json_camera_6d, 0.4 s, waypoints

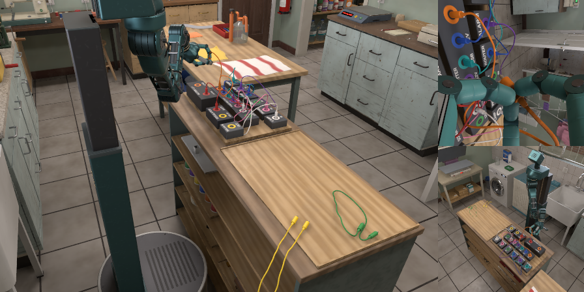R -42 -409 1709, 78 22 59, 62 -41 -67, 5, tips 0 -4 129, 12 7 137, -12 7 137. Base. Camera 1717, 1 -84 -54
{"arm": {"position": [-0.042, -0.409, 1.709], "rotation": [-0.102, -0.885, 0.455, 0.621, -0.414, -0.665], "gripper": 0.005, "thumb": [0.000, -0.004, 0.129], "index": [0.012, 0.007, 0.137], "middle": [-0.012, 0.007, 0.137]}, "base": [0.000, 0.000, 0.000]}

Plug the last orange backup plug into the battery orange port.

{"arm": {"position": [-0.061, -0.415, 1.729], "rotation": [0.360, -0.804, 0.473, 0.525, -0.244, -0.815], "gripper": 0.000, "thumb": [0.000, -0.002, 0.131], "index": [-0.006, -0.003, 0.121], "middle": [0.005, -0.003, 0.122]}, "base": [0.000, 0.000, 0.000]}
